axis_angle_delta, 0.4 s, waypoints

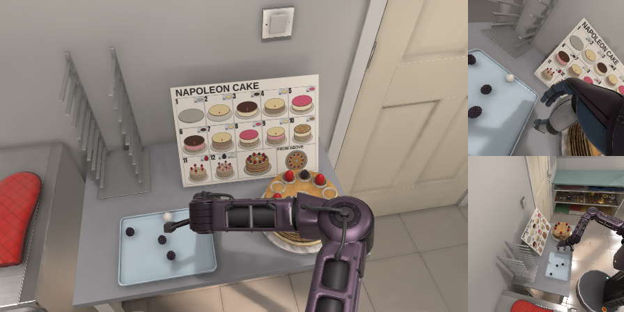R 519 10 920, 0 0 -100, 99 14 0, 32, tips 12 17 105, 20 62 105, 6 62 105, -9 34 56, -18 33 50. Base. Camera 43 -89 1721, 65 3 -76, 3 -100 -1

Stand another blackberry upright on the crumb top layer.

position: -4.8 8.3 -4.8; rotation: 0.00 0.00 -1.00 4.1; gripper: 3.2; thumb: 0.0 0.0 0.0; index: -0.1 0.0 0.0; middle: 0.0 0.0 0.0; ring: 0.0 0.0 0.0; little: -0.1 0.0 0.0
base: 0.0 0.0 0.0
